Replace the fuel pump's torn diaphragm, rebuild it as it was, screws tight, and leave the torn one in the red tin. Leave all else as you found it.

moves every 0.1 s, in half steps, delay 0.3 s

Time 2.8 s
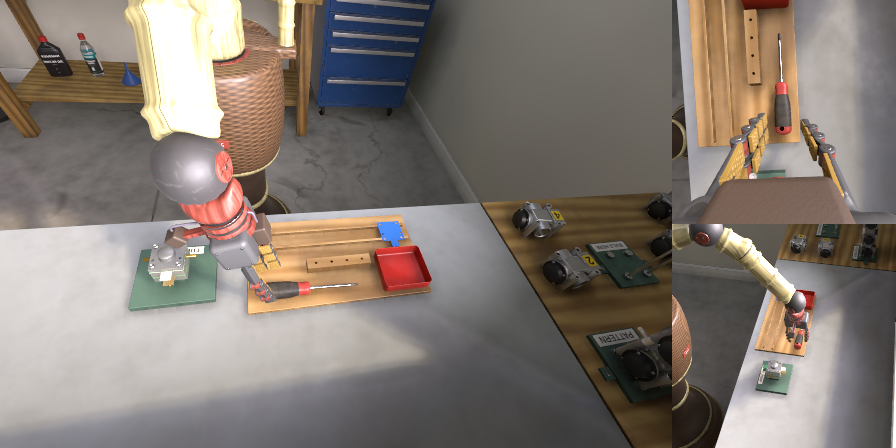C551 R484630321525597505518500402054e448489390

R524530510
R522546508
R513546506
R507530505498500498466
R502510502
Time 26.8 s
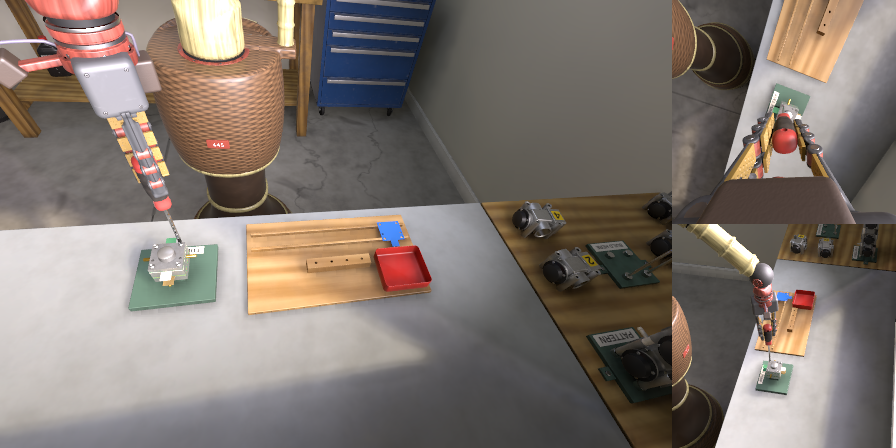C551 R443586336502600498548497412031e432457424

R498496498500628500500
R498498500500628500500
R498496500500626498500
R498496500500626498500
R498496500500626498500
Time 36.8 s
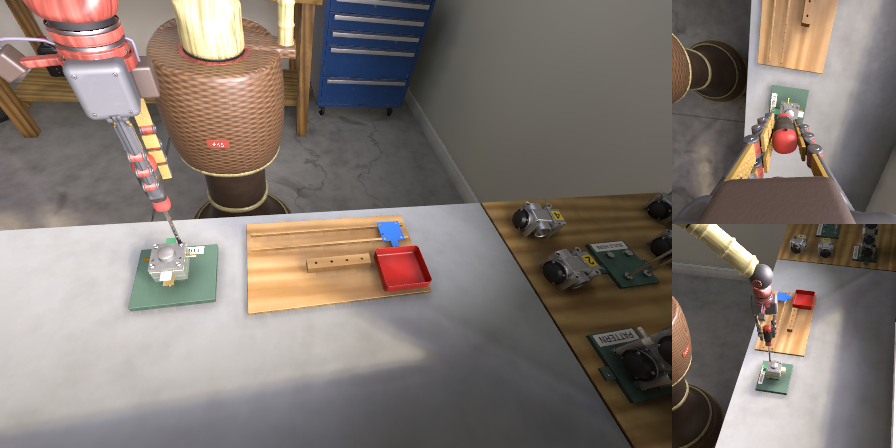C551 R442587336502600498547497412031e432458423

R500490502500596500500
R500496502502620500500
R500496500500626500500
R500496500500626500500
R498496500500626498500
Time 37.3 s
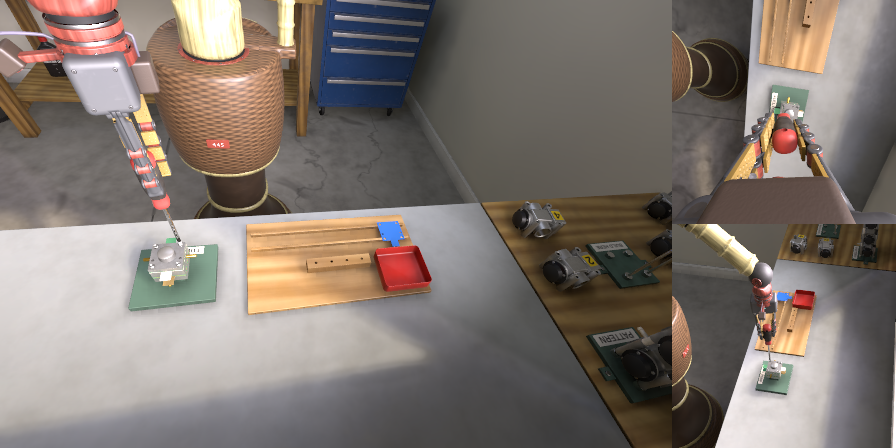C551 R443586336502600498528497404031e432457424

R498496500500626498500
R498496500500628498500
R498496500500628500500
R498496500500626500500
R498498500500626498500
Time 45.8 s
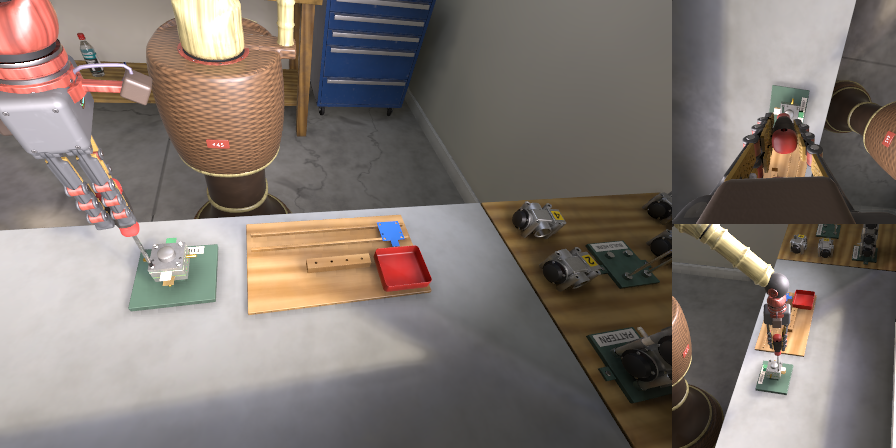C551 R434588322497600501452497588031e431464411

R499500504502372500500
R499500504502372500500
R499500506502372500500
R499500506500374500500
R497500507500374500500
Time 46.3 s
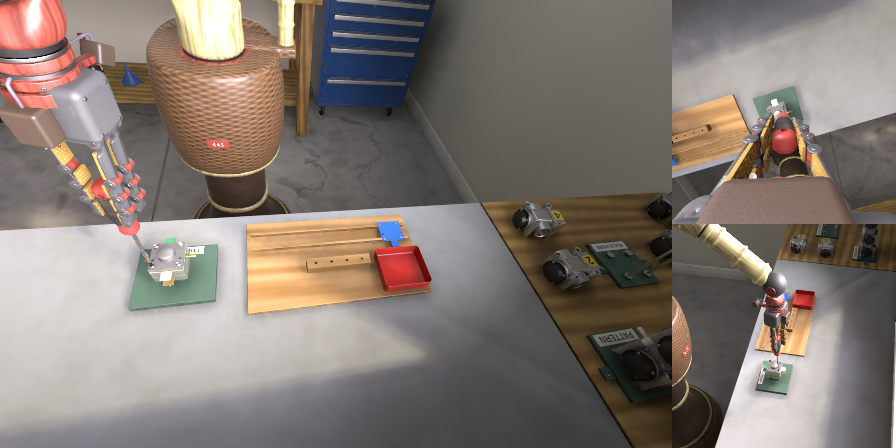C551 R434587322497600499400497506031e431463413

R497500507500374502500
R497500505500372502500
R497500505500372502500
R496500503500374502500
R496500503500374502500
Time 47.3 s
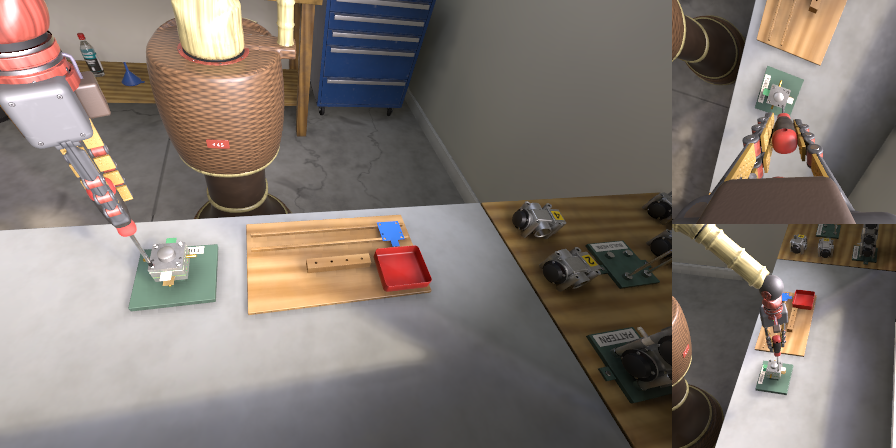C551 R434587323503600499562497421031e429463414

R502496502500622500500
R502496500500626500500
R500496500500626500500
R500496500500626500500
R498496500500626500500
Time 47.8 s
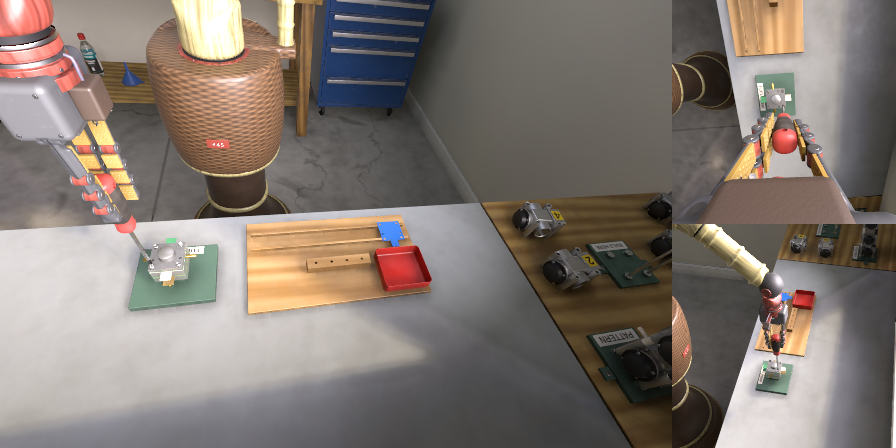C551 R434586323501600498506498400031e430462415

R498496500500626498500
R498496500500626498500
R498496500500628500500
R498496500500628500500
R498498498500628500500
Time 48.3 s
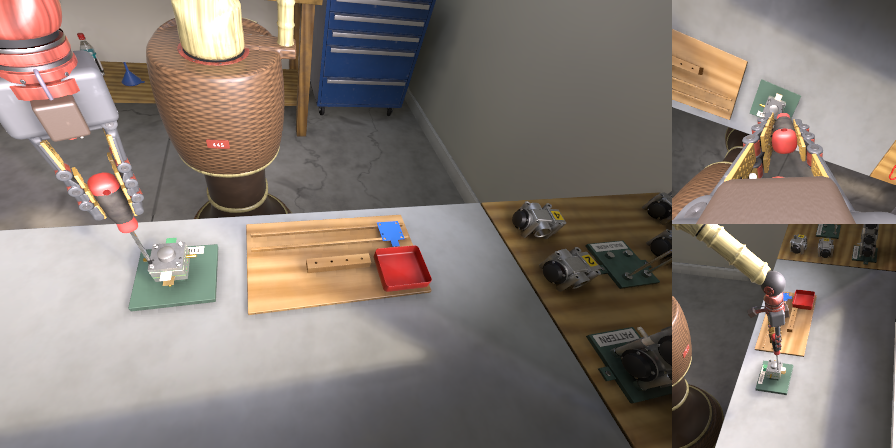C551 R434586323498600498419497441031e431462415

R496498501500626498500
R496496501500626498500
R496494503498626498500
R496494503500626500500
R496496503500626500500
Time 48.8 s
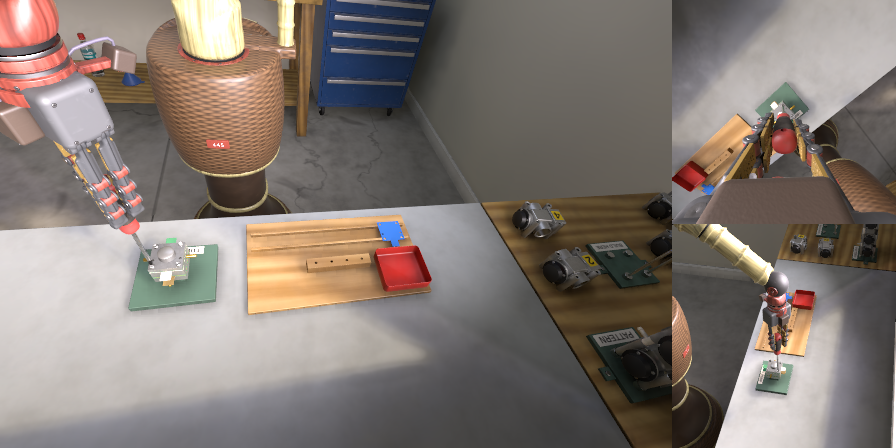C551 R434586322497600501412497547031e431464413

R496498503500628500500
R496498503500628500500
R497496505500626498500
R497496505500626498500
R499496506500618500500
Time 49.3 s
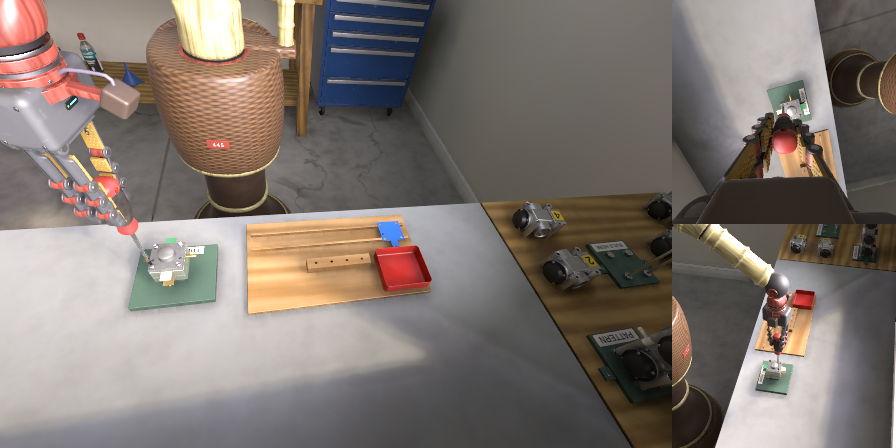C551 R434586322499600503515497599031e430464412

R499496504500578500500
hold
R498496502500506500500
hold
hold
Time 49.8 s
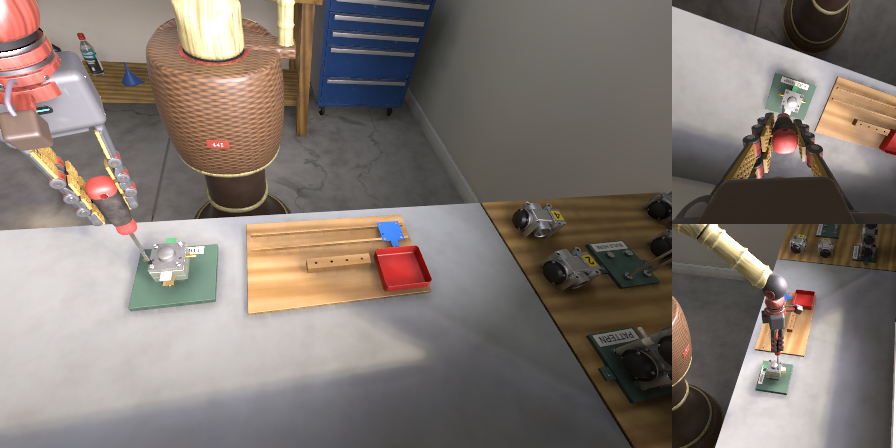C551 R433586323502600502587497550031e429464412

R498502502
R498508502500492500500
R498508500500450500500
R500502500500406500500
R500500500500380500500
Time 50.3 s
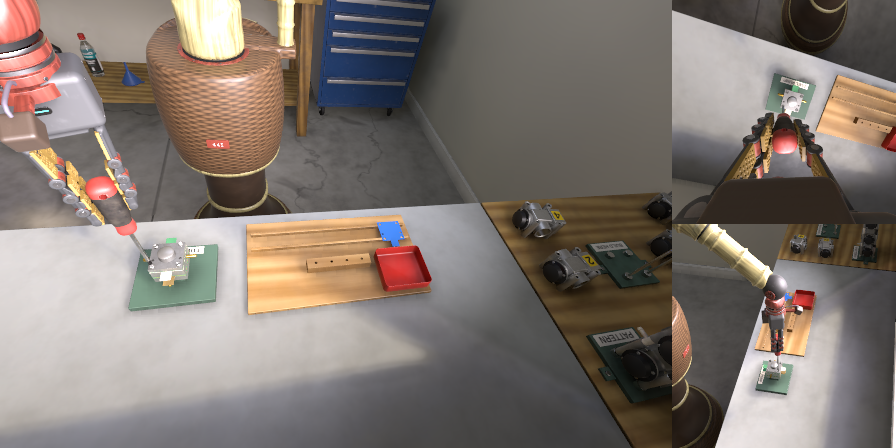C551 R433586323502600502587497549031e429464412

R502500500498372500500
R502500500500372500500
R502500500500372500500
R502500502500372500500
R501500504500372498500
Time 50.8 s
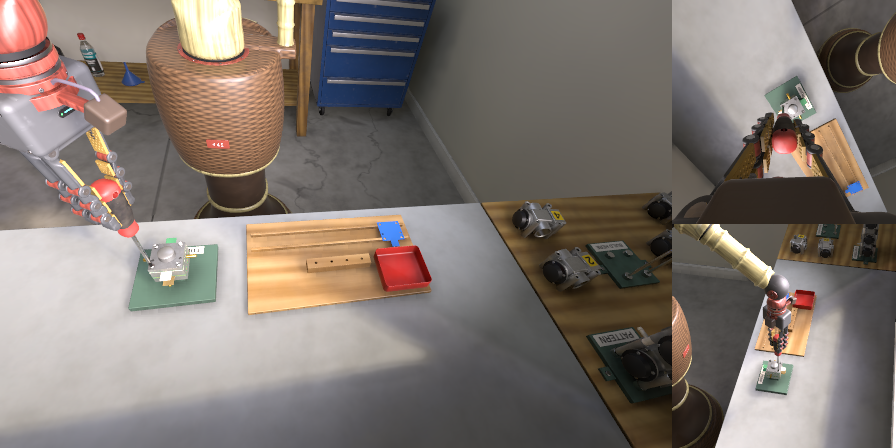C551 R434587322499600503517497598031e430465411

R501500504500372498500
R501500504500372498500
R501500504500372500500
R501500506500372500500
R501500506502372500500
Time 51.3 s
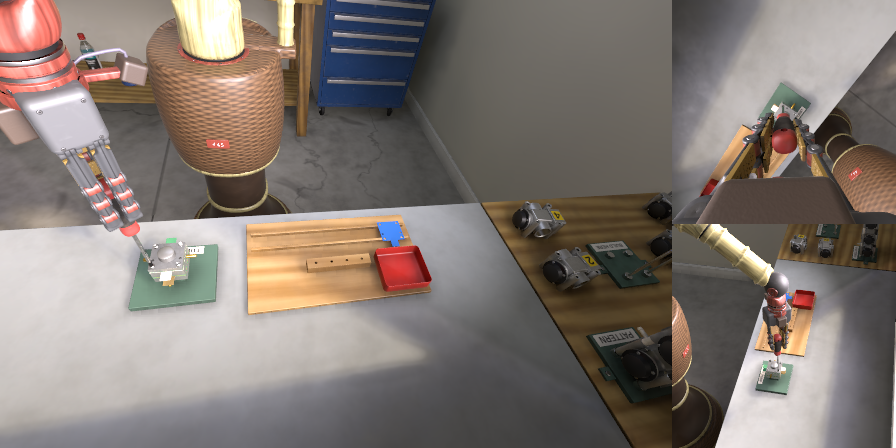C551 R434587322497600501426497567031e431464412

R499500504502372500500
R499500504502374500500
R497500507500374500500
R497500507500374502500
R497500505500374502500
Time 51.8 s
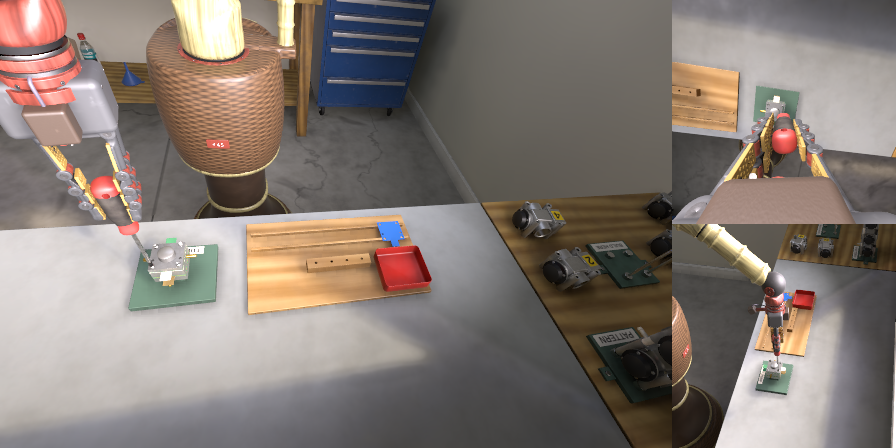C551 R434587322498600498407497462031e431463414

R497500505502374502500
R494500503500372502500
R495500505500372502500
R496500503500382502500
R498494502500424502500
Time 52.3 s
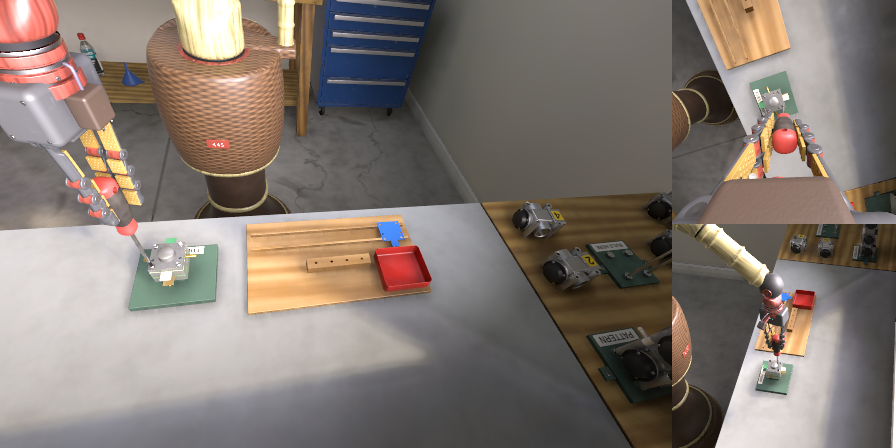C551 R434587323501600497504497400031e430463414

R499488504500476502500
R501488504498544500500
R501490504498596500500
R502494502500622500500
R502496500500626500500
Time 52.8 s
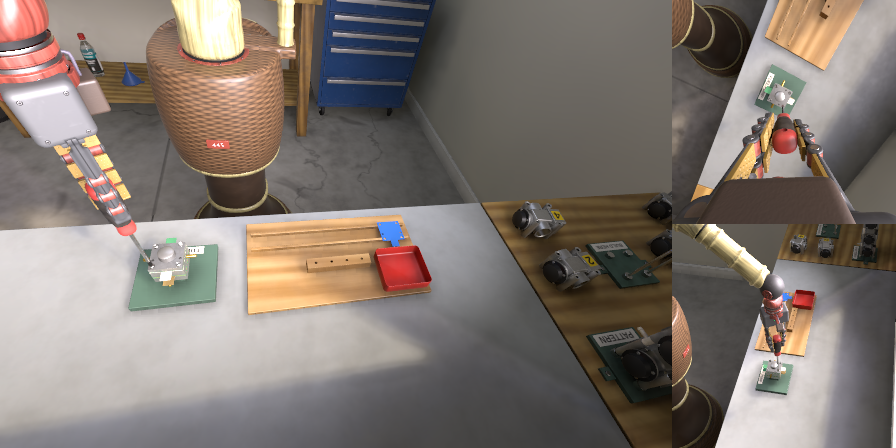C551 R434587323502600499563498422031e429463414

R500498498500626498500
R500498500500626498500
R498496500500626498500
R498494500500626500500
R498496498500626500500
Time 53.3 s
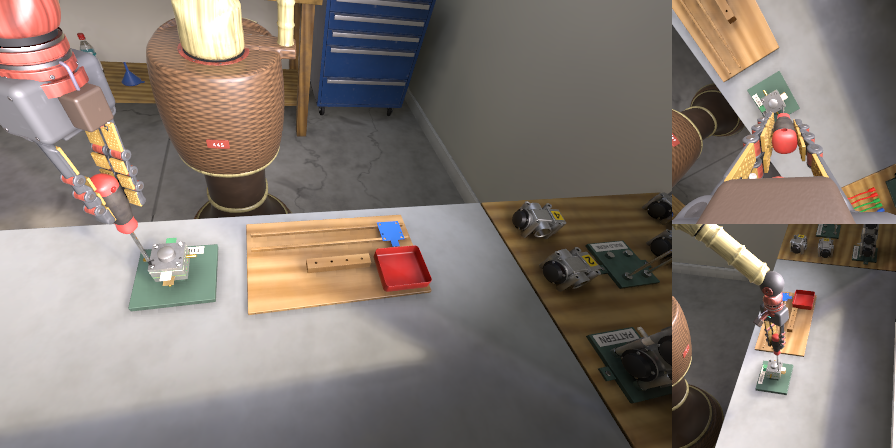C551 R435586323500600497462497407031e430462415

R498496498500626498500
R496498501500628498500
R496496501500628498500
R496496501500628500500
R496496501500626500500
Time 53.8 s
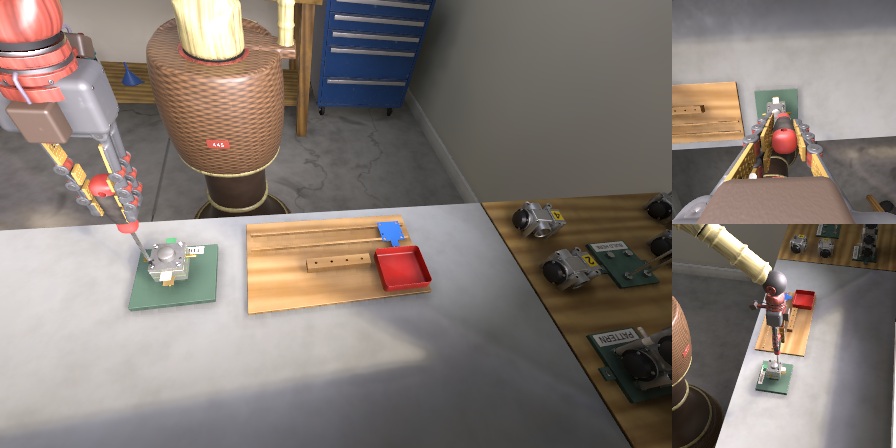C551 R434586322497600499400497493031e431463414

R496496503500626500500
R496496503500626498500
R494496503500626498500
R495496505500626498500
R497496505500628500500
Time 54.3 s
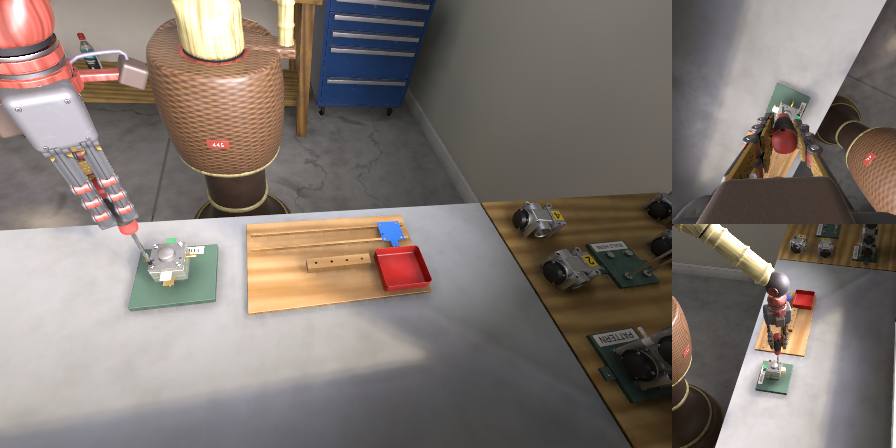C551 R434586322497600502441497580031e431464412

R499496504500628500500
R499496504500626500500
R499496504500618500500
R499496504500578500500
hold
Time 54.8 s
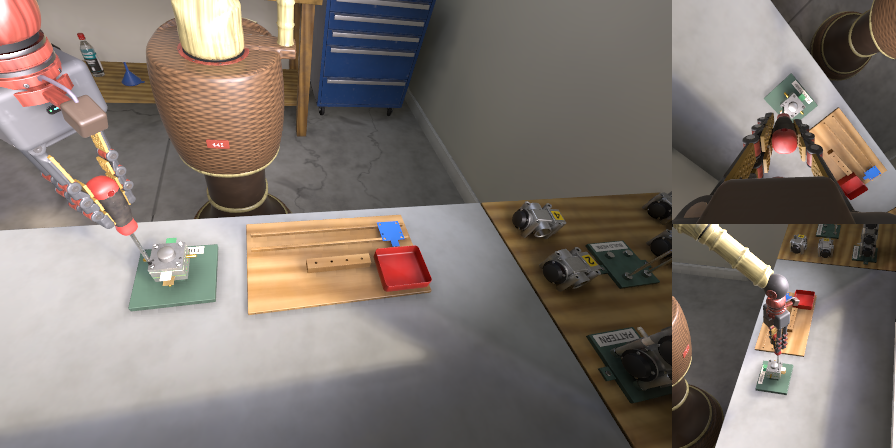C551 R433586322501600503547497588031e430464412

hold
R498496502500500500500
hold
R498498502
R498504502
R498508502498492500500
R500506502498452500500
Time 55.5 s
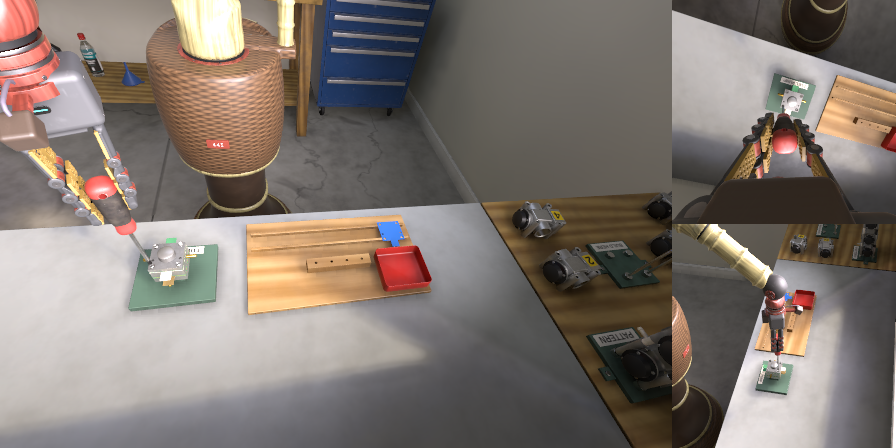C551 R433586323502600502587497549031e429464412

R500500500500406500500
R500500500500378500500
R500500500500372500500
R502500500500372500500
R502500502500372500500
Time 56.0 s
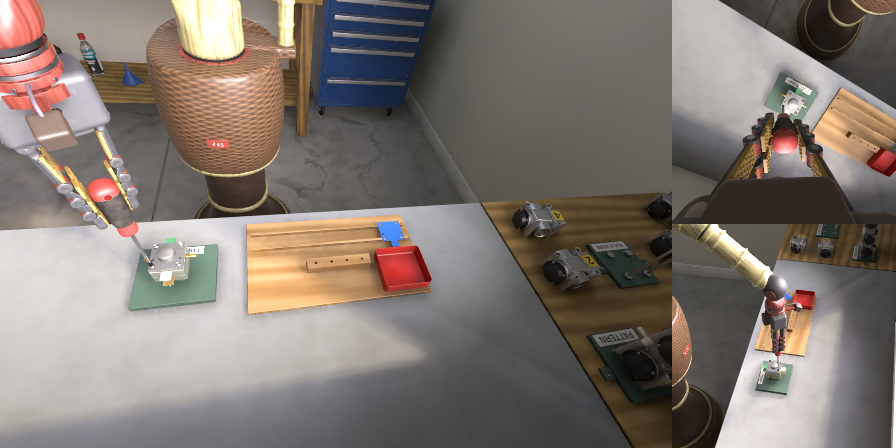C551 R433587323501600502567498574031e429464412

R502500502500372500500
R501502504500372498500
R501500504500374498500
R501500504500374500500
R501500504500372500500
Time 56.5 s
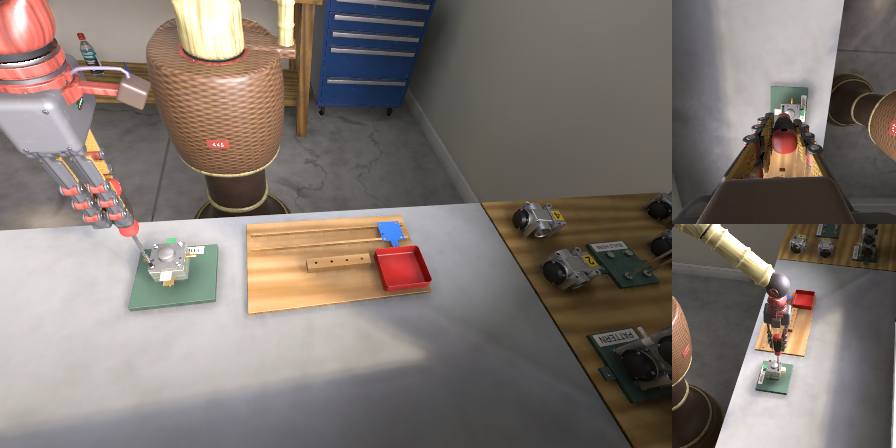C551 R434587322498600502473497596031e431465411

R501500506502372500500
R501500506502372500500
R499500506500374500500
R499500506502374500500
R497500507502374500500
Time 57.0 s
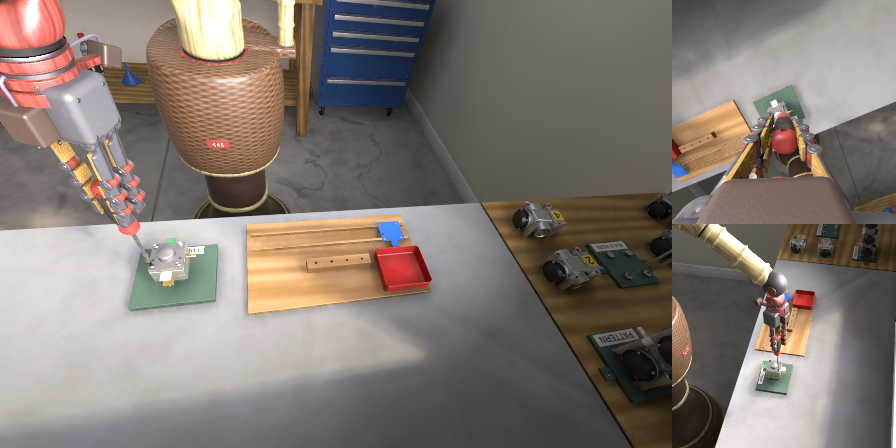C551 R434587322497600499400497506031e431463413

R497500505502372502500
R497500505500372502500
R497500505500374502500
R495500505500374502500
R494500503500374502500
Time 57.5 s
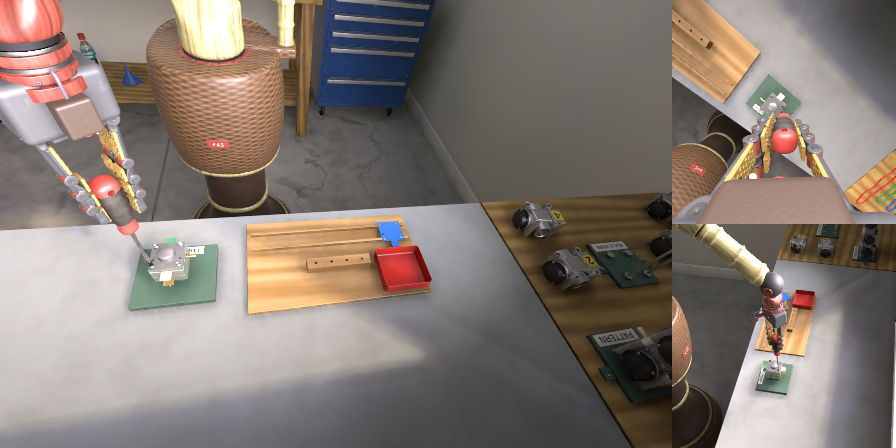C551 R434587323500600497451497413031e430463415

R494500503500380502500
R498494502500422502500
R501488504498476502500
R501488504498544502500
R501490504500596500500
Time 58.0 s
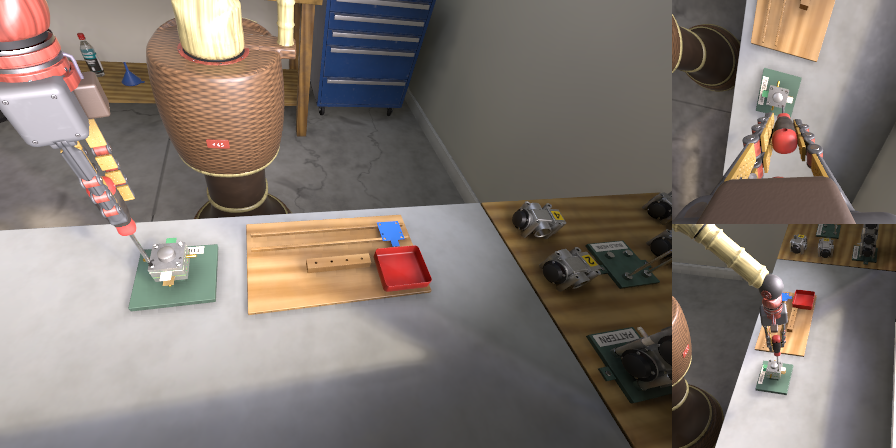C551 R434587323503600498555497417031e429463414

R500496502500622498500
R500496500500626498500
R500496500500626500500
R500496500500626500500
R500496498500626498500
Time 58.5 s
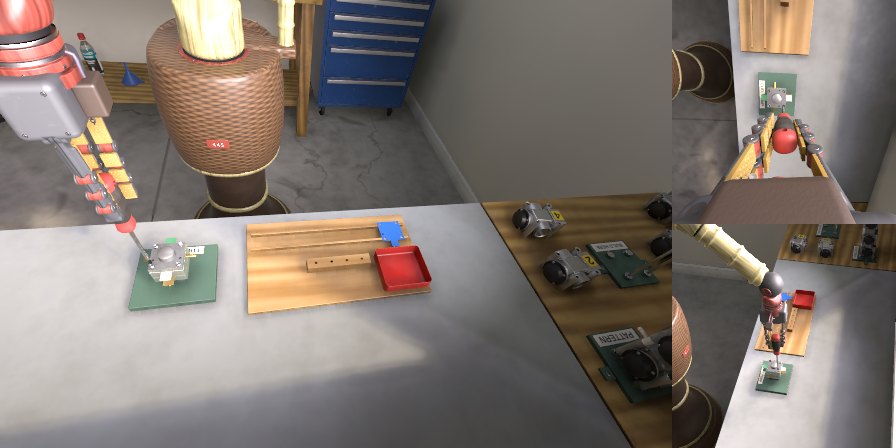C551 R434586323501600497517497402031e430462415

R498496498500626498500
R498496500500628498500
R498498500500628500500
R498496500500626500500
R496496501500626498500
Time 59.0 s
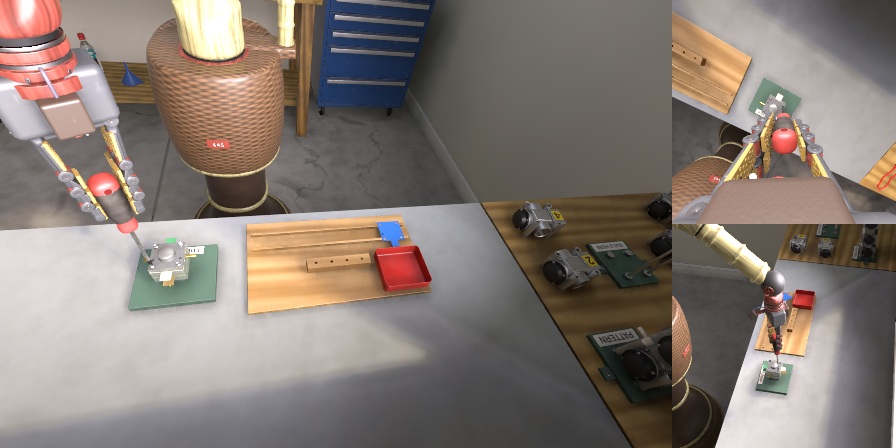C551 R435586322499600497426497432031e431462415

R496496501500628498500
R494498503500628498500
R496496503500626500500
R496496503500626500500
R496494503500626500500
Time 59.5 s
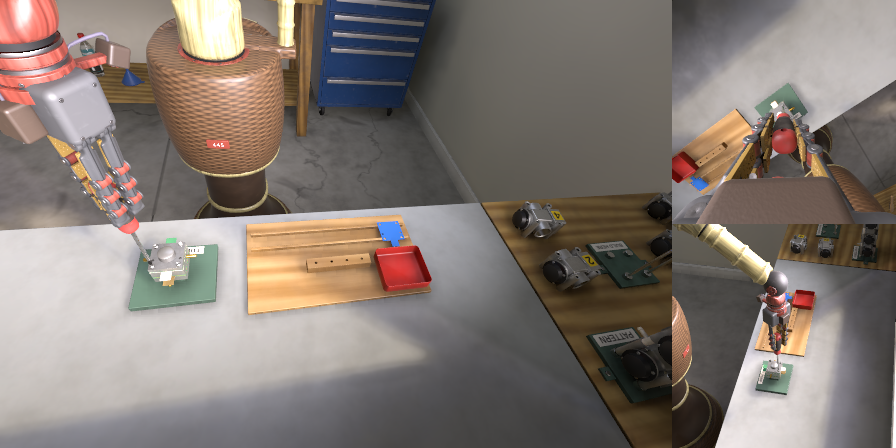C551 R434586322497600500412498547031e431463413

R496496503500626498500
R496496503500628498500
R497496505500628500500
R497496505500626500500
R499496504500618500500
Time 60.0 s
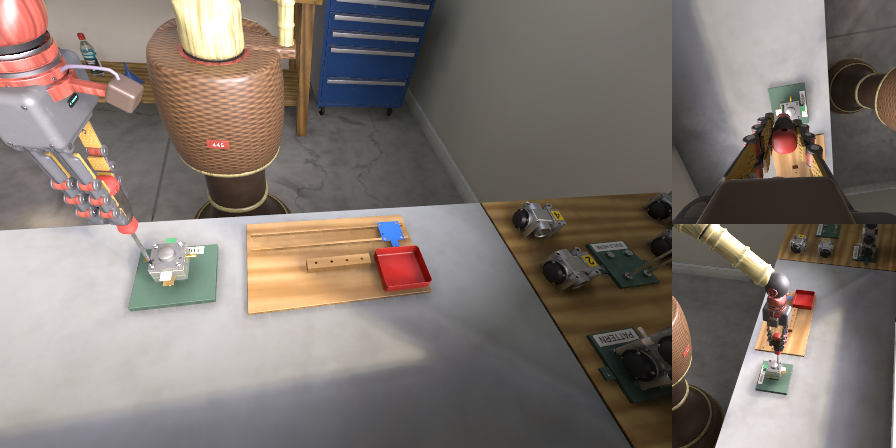C551 R434586322499600503492497600031e430464412

R499496504500578500500
hold
hold
R500496502498500500500
Re501494484
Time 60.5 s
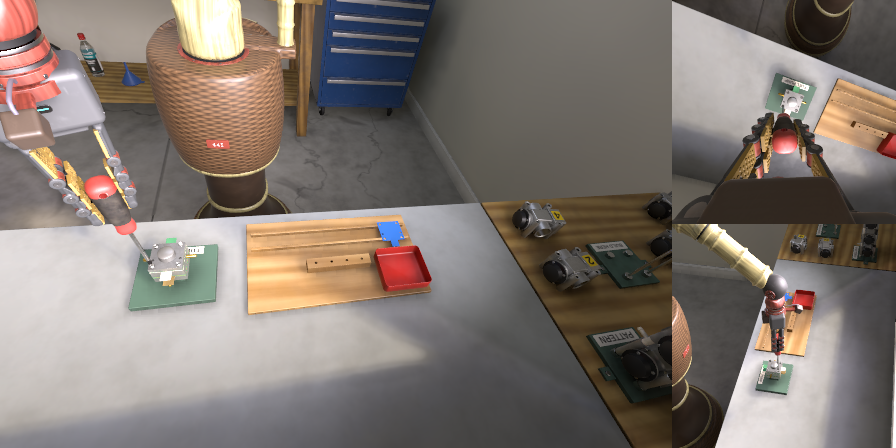C551 R433586323502600502586497551031e429464412

hold
R498498502
hold
hold
hold
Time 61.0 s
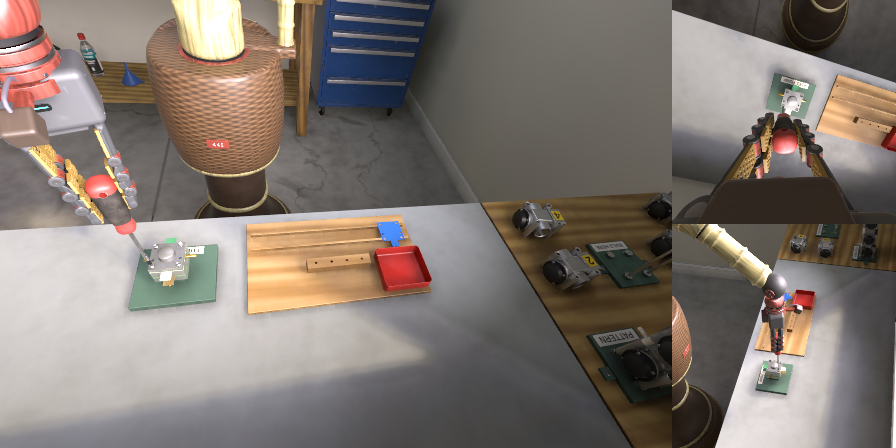C551 R433586323502600501587498549031e429463412

R499504504
R499510504500492500500
R498508502500452500500
R498502500500406500500
R500502500500378502500
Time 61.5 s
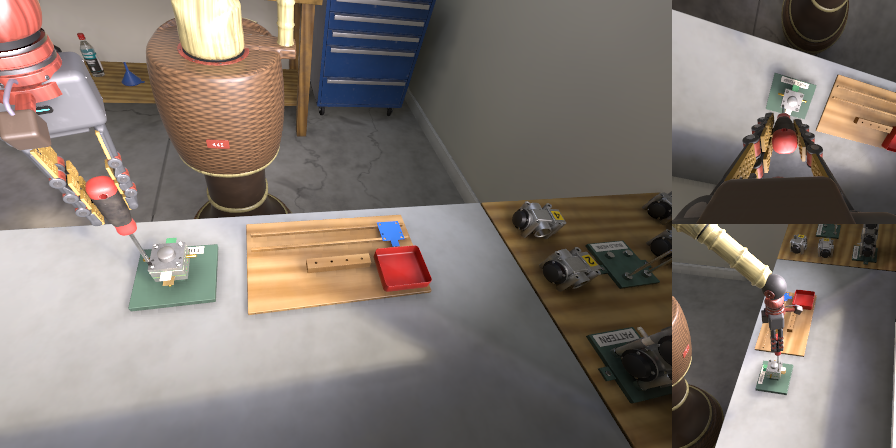C551 R433587323502600502587498550031e429463412

R502502500500372502500
R502502500500372500500
R500502502500372500500
R500502502500372500500
R501502504500372500500
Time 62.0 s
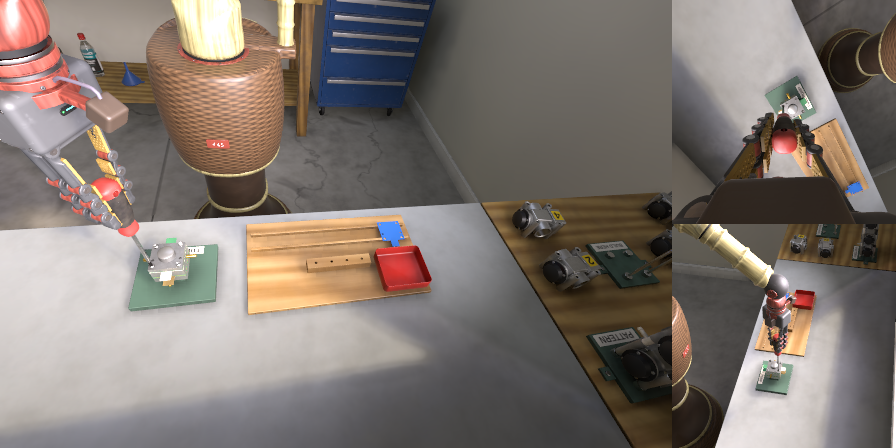C551 R434587322499600502518498598031e430464411

R501502504502372500500
R501502504502372500500
R501502504502372500500
R501502506502372500500
R499502506502372500500
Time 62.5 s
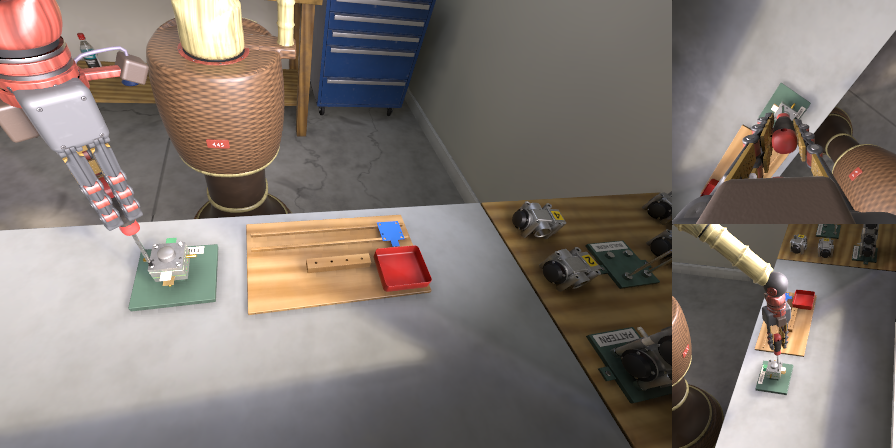C551 R434587322497600500426497567031e431463412

R499502506502372500500
R499502506502372500500
R499502506502372502500
R497502507502372502500
R497502507502372502500
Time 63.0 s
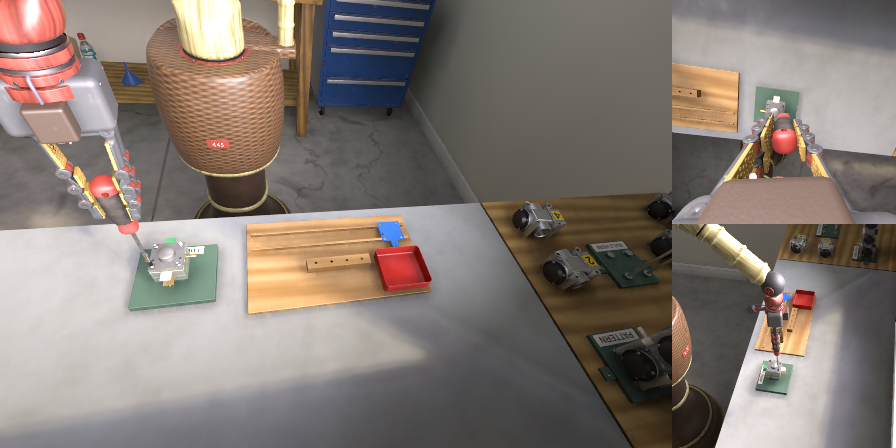C551 R434587323498600497412497453031e431462414

R495502507500372500500
R495502505500372502500
R495502505500372502500
R496500503500380502500
R499496504500422502500
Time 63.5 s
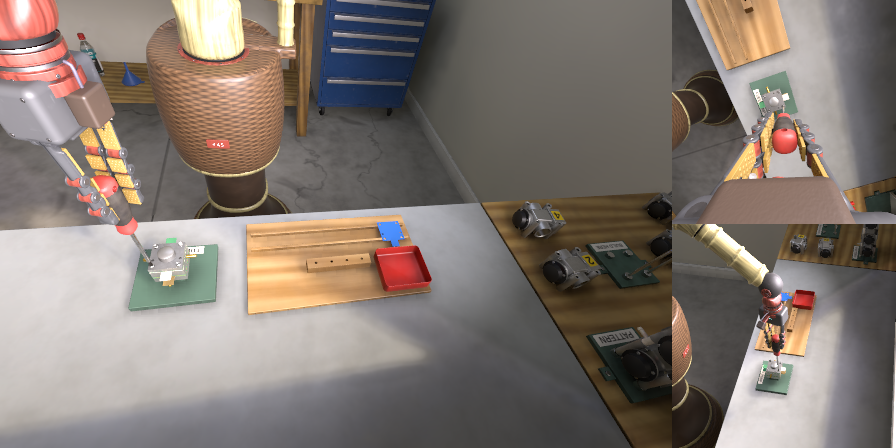C551 R434587323502600497504497400031e430462415

R501490504500476502500
R501488504500542500500
R500490502500594500500
R500494502500620500500
R502496500500626500500
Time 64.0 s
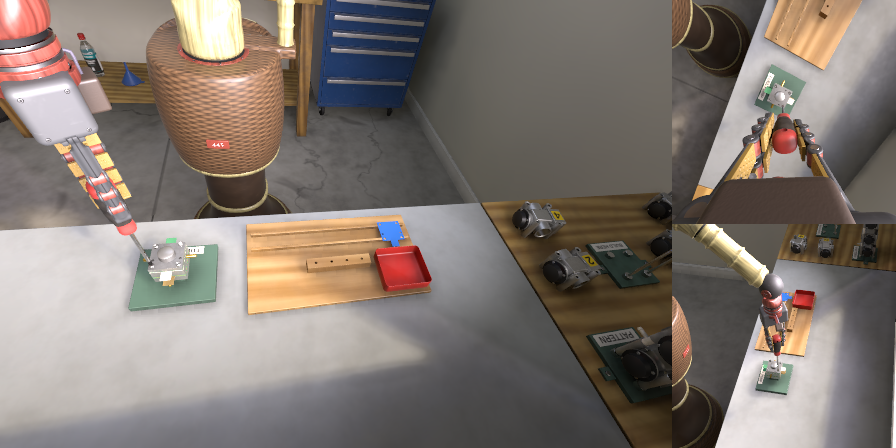C551 R434586323502600498562497422031e429462414

R500496500500626498500
R500498500500626498500
R498498500500626498500
R498496498500628500500
R498496498500628500500
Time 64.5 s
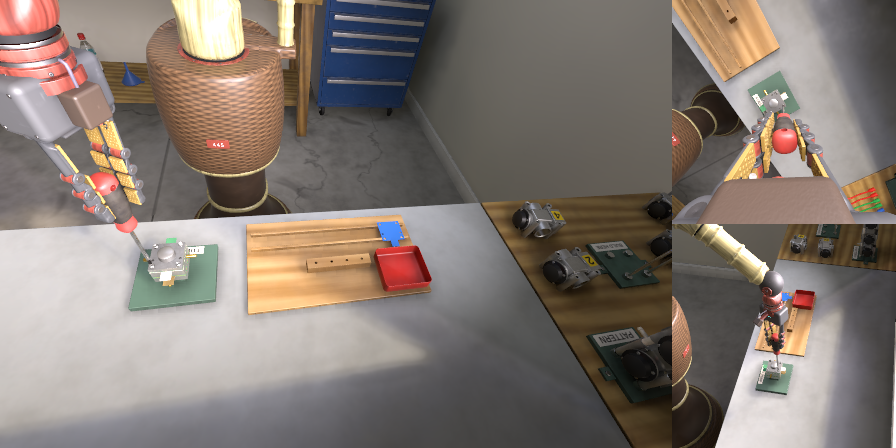C551 R434586323500600497463497407031e430461415

R498496498500626500500
R498496500500626498500
R496496501500626498500
R496496503500628498500
R496496503500628498500
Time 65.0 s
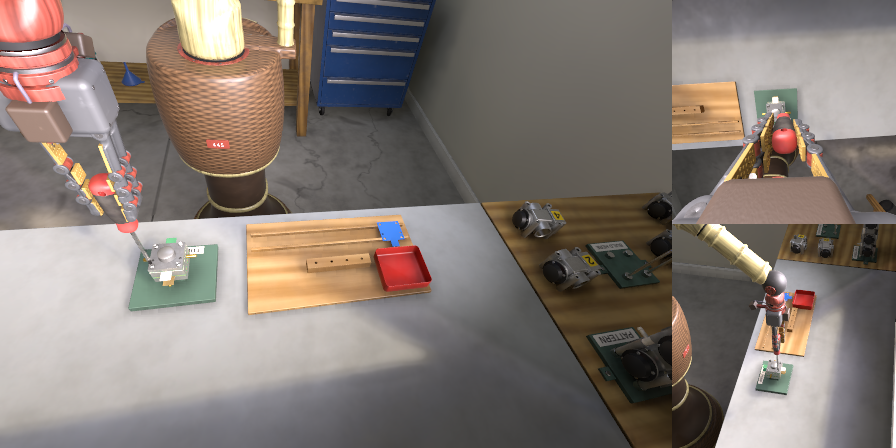C551 R434586322497600499400497493031e431462414

R496496503500626500500
R494496503500626500500
R494496503500626500500
R496496503500628498500
R497496505500628498500
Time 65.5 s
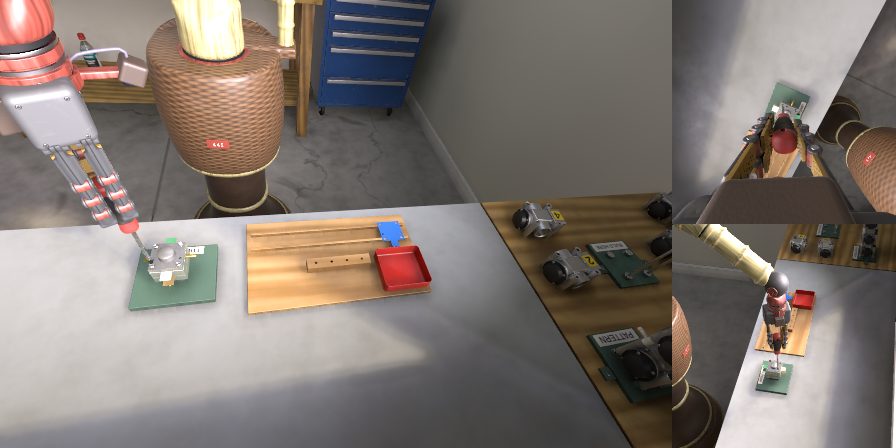C551 R434586322498600502450497586031e431463412

R497496505500626500500
R499496506500626500500
R499496504500618500500
R499496504500578500500
hold
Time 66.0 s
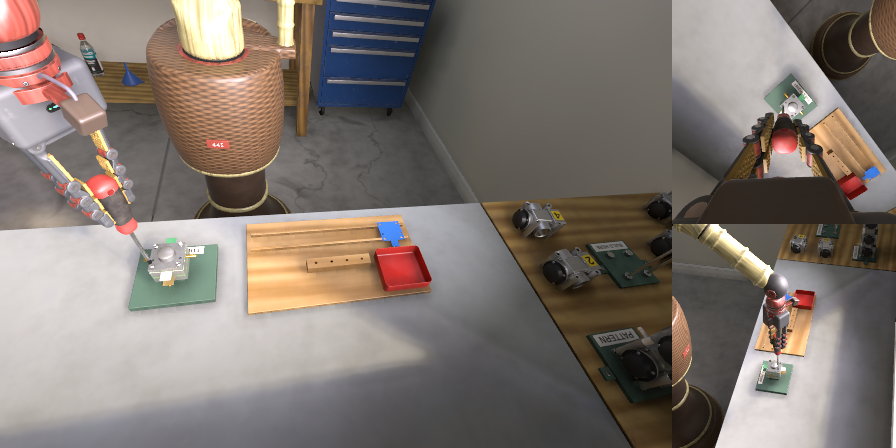C551 R433586323501600503556497583031e429463412

hold
R500498502498500500500
hold
R498496502
Re501498482
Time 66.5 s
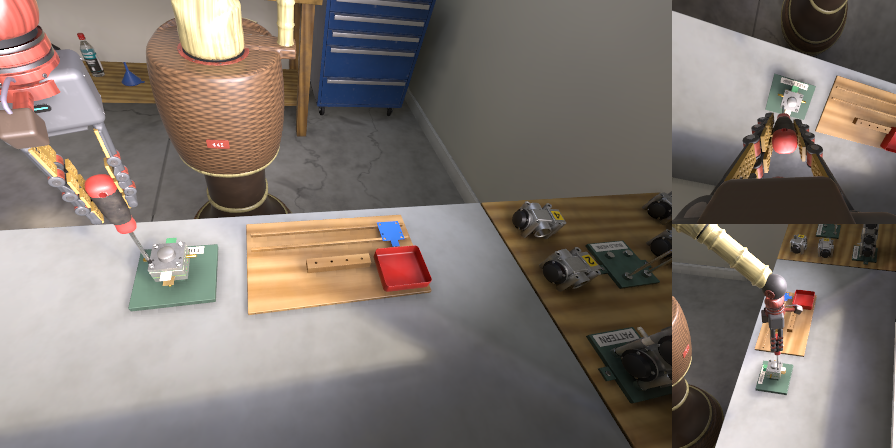C551 R433586323502600502587497550031e429463412

R498502500
R500510500502492500500
R500508500500452500500
R500502500500406500500
R500502500500378500500
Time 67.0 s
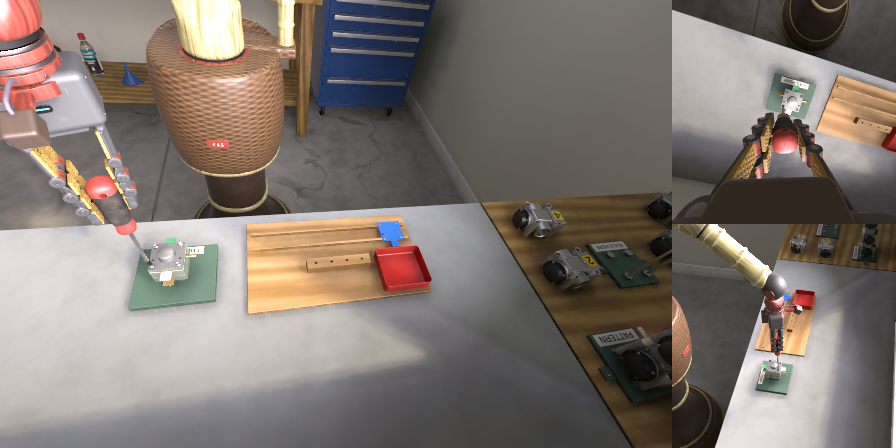C551 R433587323502600502587498550031e429462412

R500502500500372500500
R500502502500372500500
R502502502500372498500
R502502502500372498500
R503502504500372498500
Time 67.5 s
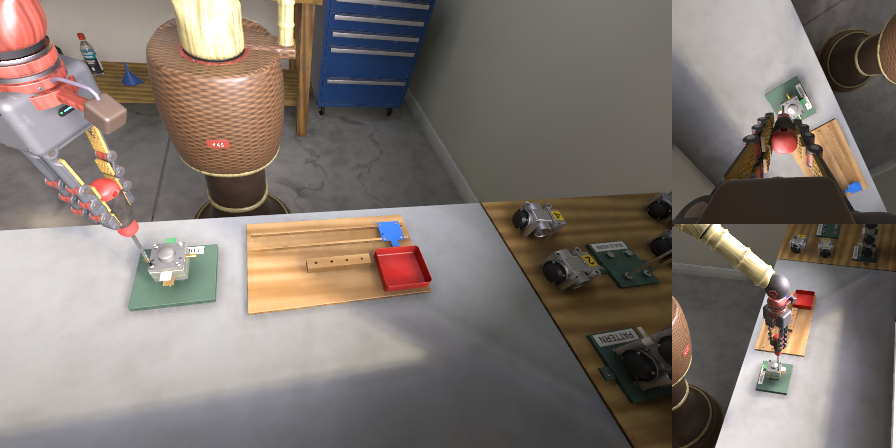C551 R434587322499600503518497598031e430464410

R501502504500372498500
R501502506500372498500
R501502506500372500500
R501502506500372500500
R499502504502372500500
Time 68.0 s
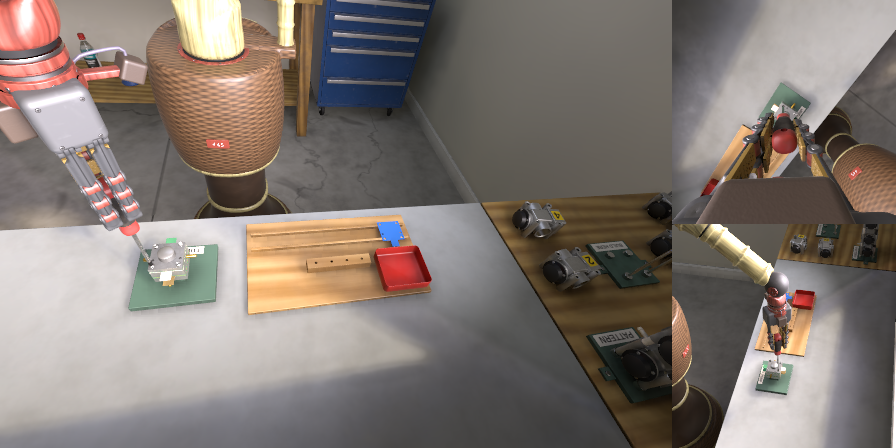C551 R434587322497600501419497559031e431463411

R499502504502372500500
R499502506500372500500
R497502507500372500500
R497502507500372500500
R497502505500372502500
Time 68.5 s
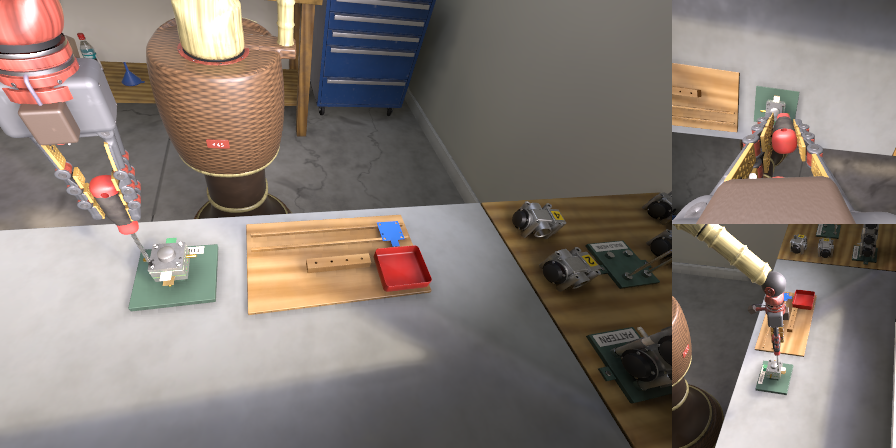C551 R434587322498600498412497453031e431462413

R497502505500372502500
R495502505500372502500
R495502505500372502500
R495500505498380502500
R497494505498422502500
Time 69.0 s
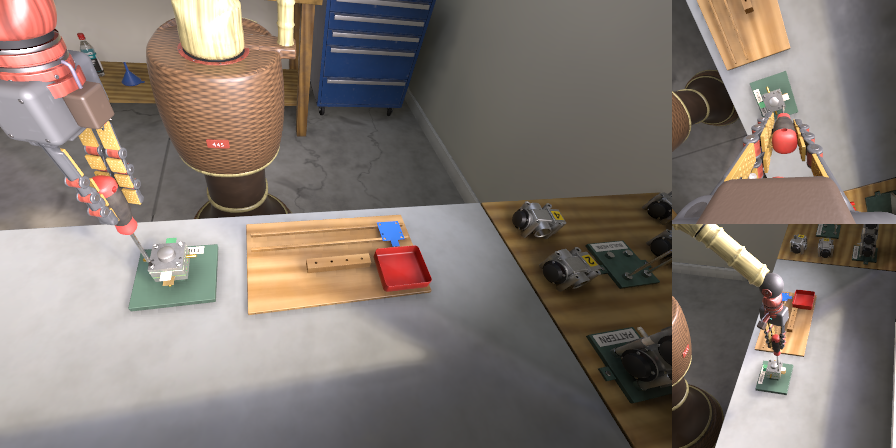C551 R434587323501600497492497400031e430462414

R499490504498474502500
R500488502500542500500
R502490502500594500500
R502494502500622500500
R502496502500626500500
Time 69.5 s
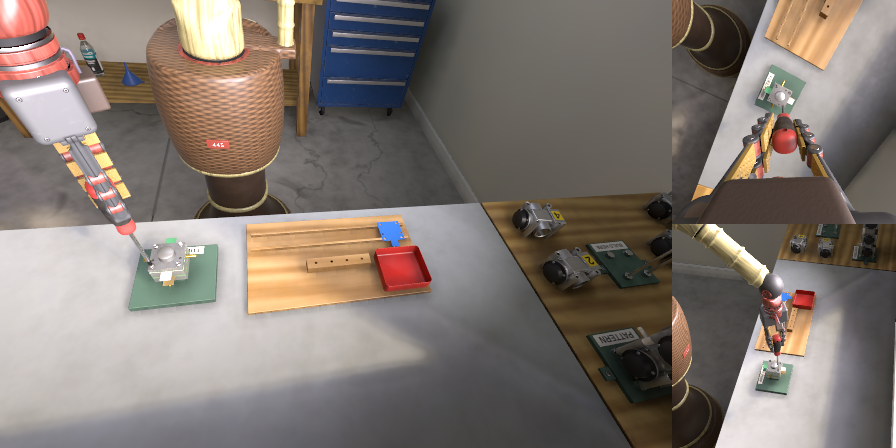C551 R434586323502600498563497422031e429462414

R500498500500626498500
R498498500500626498500
R498496500500626498500
R498496498500628500500
R498496498500628500500
